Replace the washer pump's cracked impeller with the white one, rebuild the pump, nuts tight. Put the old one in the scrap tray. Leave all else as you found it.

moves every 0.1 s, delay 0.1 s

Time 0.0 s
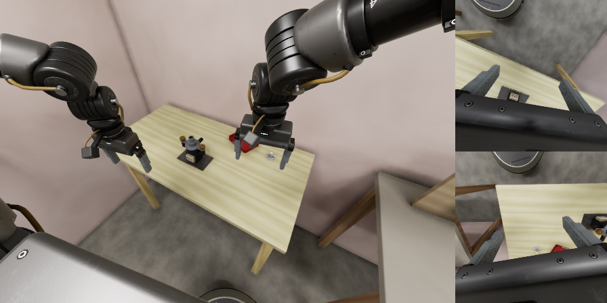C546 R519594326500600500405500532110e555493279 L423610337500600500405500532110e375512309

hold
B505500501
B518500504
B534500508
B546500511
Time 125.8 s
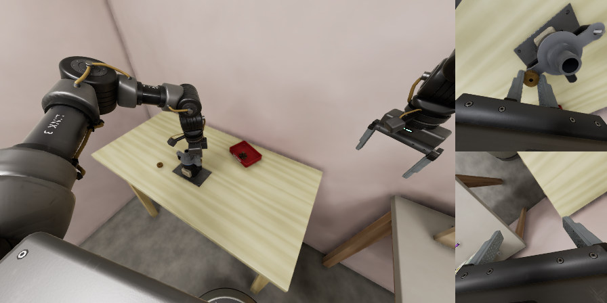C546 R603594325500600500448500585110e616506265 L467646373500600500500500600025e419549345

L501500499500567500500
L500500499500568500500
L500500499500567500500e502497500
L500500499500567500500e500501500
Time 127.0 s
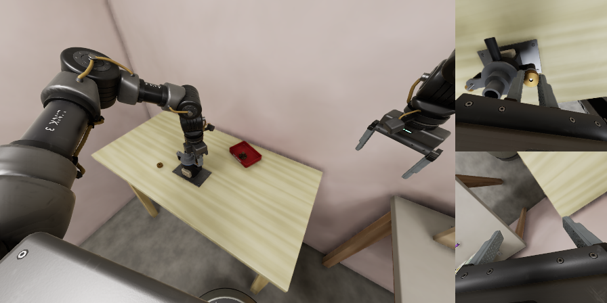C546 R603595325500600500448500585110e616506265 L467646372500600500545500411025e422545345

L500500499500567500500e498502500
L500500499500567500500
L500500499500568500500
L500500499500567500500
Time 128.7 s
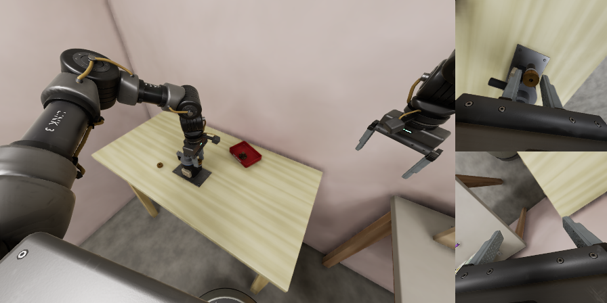C546 R603595325500600500448500585110e616506265 L467646372500600500471500404035e421546345

L500500500500433500500
L500500500500433500500
L500500500500433500500
L500500500500433500500e497509500
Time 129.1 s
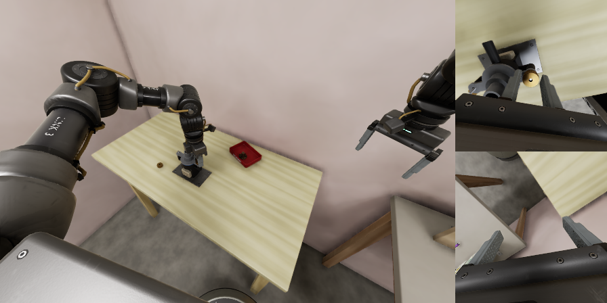C546 R603595325500600500448500585110e616506265 L467646372500600500557500418035e419551345

L500500500500433500500e499504500
L500500499500433500500e499500500
L500500499500433500500
L500500500500433500500e500500500
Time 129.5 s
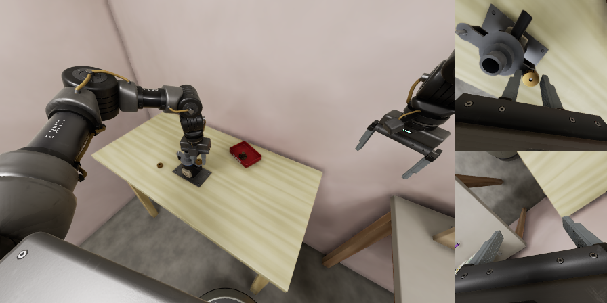C546 R603595325500600500448500585110e616506266 L467647372500600500600500493035e418554345

L500500500500433500500
L500499501500433500500e502497500
L500500500499433500500
L500500500500433500500e501498500
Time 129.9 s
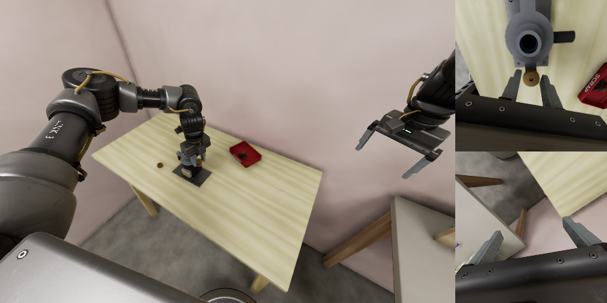C546 R603595325500600500448500585110e616506266 L467646373500600500559500581035e418554345

L500500499500433500500e499499500
L500499500500433500500e500495500
L500500500500433500500e501499500
L500500500500433500500e501501500
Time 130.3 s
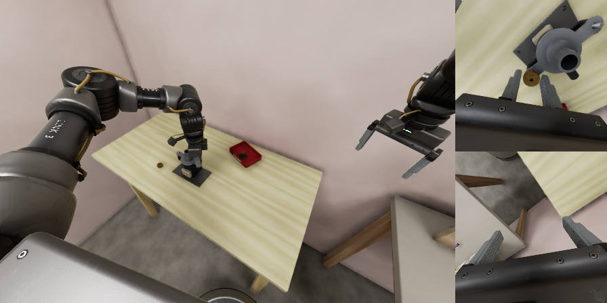C546 R603595325500600500448500585110e616506266 L467646372500600500485500599035e418554345

L500500499500433500500e500499500
L500500500499433500500
L500500499499433500500
L500500500500441500483e497510500
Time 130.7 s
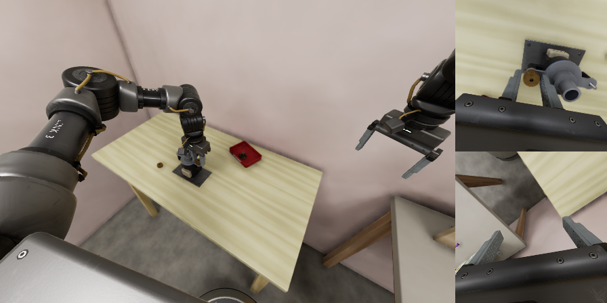C546 R603595325500600500448500585110e616506266 L467647372500600500413500550035e418554345

L499500500500482500500
L500500500500529500500
L500499500500560500500e502487500
L500499500500567500500
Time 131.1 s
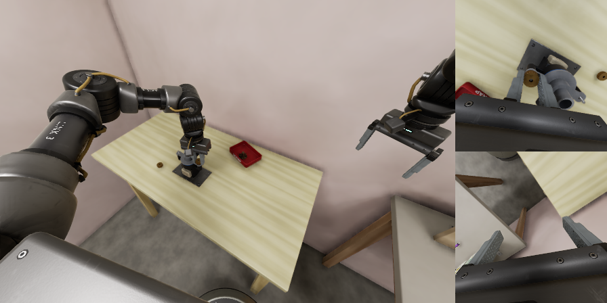C546 R603594325500600500448500585110e616506265 L467646372500600500409500542026e418556345

L500499500500568500500
L500499500500567500500e503487500
L501499500500567499490
L501499500500567499500
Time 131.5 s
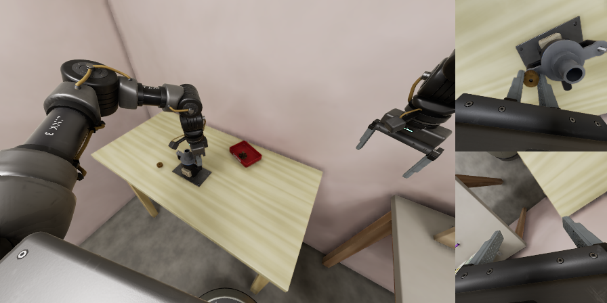C546 R603594325500600500448500585110e616506265 L467647372500600500477500597025e419551345

L501499499500567499500e504486499
L501499499500567500500
L500499499500567500500e503494500
L500499499500568500500
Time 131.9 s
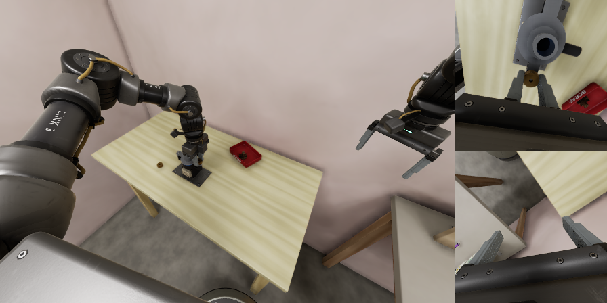C546 R603595325500600500448500585110e616506265 L467647372500600500561500579025e422546345

L500499499500567500500e499500500
L500499499500568500500
L500499499500567500500e499503500
L500499499500567500500
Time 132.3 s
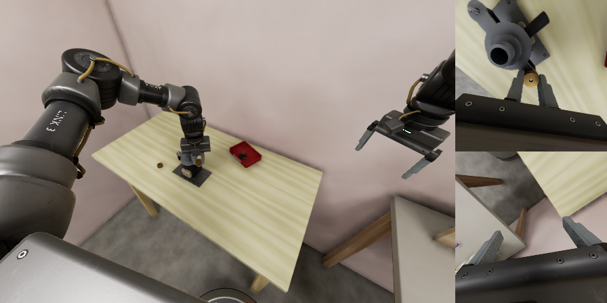C546 R603595325500600500448500585110e616506265 L467647372500600500600500501025e422546345

L500499499500567500500e499502500
L500499499500568500500
L500499499500567500500e499502500
L500499499500567500500e498503500
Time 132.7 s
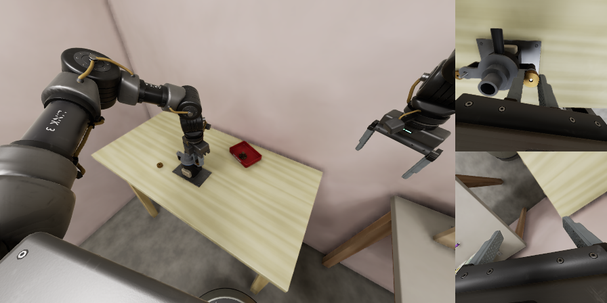C546 R603595325500600500448500585110e616506265 L467647372500600500563500423025e422545345

L500499499500567500500
L500500499500568500500e500500500
L500500499500568500500
L500500499500567500500
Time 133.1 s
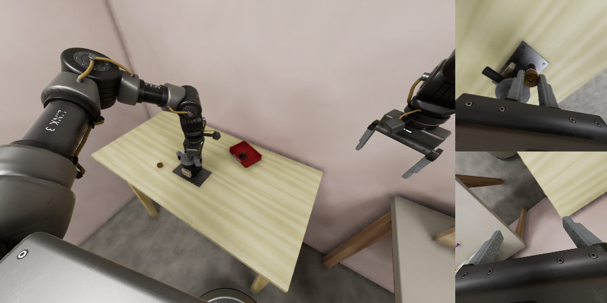C546 R603595325500600500448500585110e616506265 L467647372500600500479500402025e422545345

L500500499500567500500
L500500499500564500500
L500500500500542500500
L500499500500519500500
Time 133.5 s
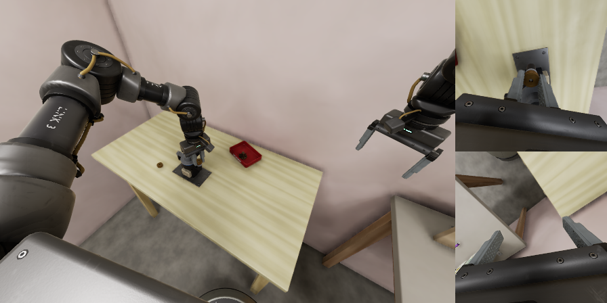C546 R603595325500600500448500585110e616506265 L467647372500600500412500452025e424542345

hold
hold
hold
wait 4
L500499500500475500510
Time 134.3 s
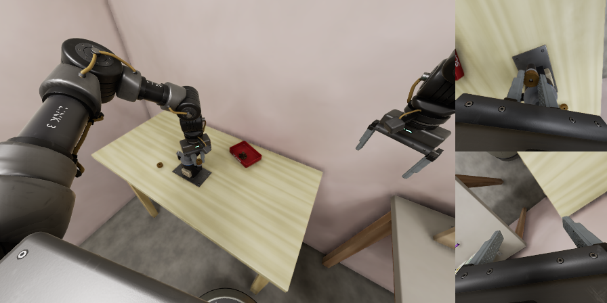C546 R603595325500600500448500585110e616506265 L467647372500600500409500459025e424541345

L500499500500450500500
L500498500500434500500
L500499500500433500500
L500500499499433500500
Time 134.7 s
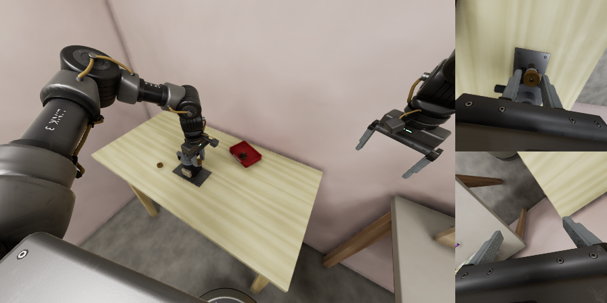C546 R603595325500600500448500585110e616506265 L467646373500600500450500413035e422544345

L500500499499433500500
L500500500500432500500
L500500500500433500500
L500500500500433500500
